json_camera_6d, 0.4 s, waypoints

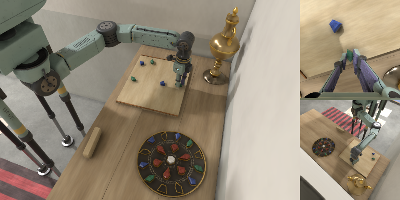R 154 -92 1065, 0 65 76, 61 -60 51, 18. Base. Camera 794, 0 -65 -76
{"arm": {"position": [0.154, -0.092, 1.065], "rotation": [-0.792, -0.466, 0.396, 0.611, -0.602, 0.514], "gripper": 0.018}, "base": [0.000, 0.000, 0.000]}

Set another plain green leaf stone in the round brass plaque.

{"arm": {"position": [0.145, -0.094, 1.032], "rotation": [-0.804, -0.455, 0.383, 0.595, -0.610, 0.523], "gripper": 0.000}, "base": [0.000, 0.000, 0.000]}
